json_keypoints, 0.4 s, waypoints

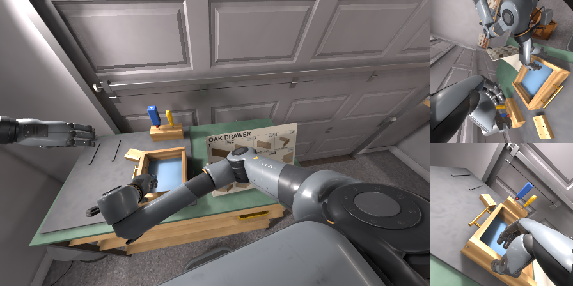R 430 155 128, 1 -2 -100, 98 -18 1, 34, tips 17 21 124, 26 72 125, 6 72 124, -15 73 121. L 562 282 335, 54 -10 -84, 17 98 -1, 36, tips 17 -20 123, 26 -73 125, 6 -73 124, -15 -73 121. Base. Camera 124 -26 688, 62 -22 -75, -33 -94 0
{"right": {"points": [428.2, 157.1, 247.8, 402.8, 160.0, 127.5, 456.4, 150.4, 128.3], "thumb": [17.2, 21.1, 123.9], "index": [25.8, 72.1, 124.7], "middle": [5.6, 71.9, 124.3], "ring": [-14.9, 72.6, 121.1]}, "left": {"points": [497.9, 294.6, 435.2, 567.0, 310.1, 334.3, 557.2, 254.6, 334.8], "thumb": [16.5, -20.3, 123.5], "index": [25.9, -72.9, 124.5], "middle": [5.6, -73.4, 124.4], "ring": [-14.9, -73.2, 120.8]}, "base": [0.0, 0.0, 0.000]}

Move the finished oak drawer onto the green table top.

{"right": {"points": [427.4, 158.2, 244.3, 402.1, 160.6, 123.8, 456.9, 151.7, 124.9], "thumb": [17.2, 20.9, 123.9], "index": [26.1, 72.8, 124.8], "middle": [5.6, 72.8, 124.4], "ring": [-15.2, 73.6, 121.2]}, "left": {"points": [498.6, 295.0, 435.5, 567.0, 310.3, 334.1, 557.2, 254.4, 334.9], "thumb": [16.5, -20.4, 123.5], "index": [26.0, -73.8, 124.7], "middle": [5.6, -73.6, 124.3], "ring": [-15.0, -72.6, 120.8]}}
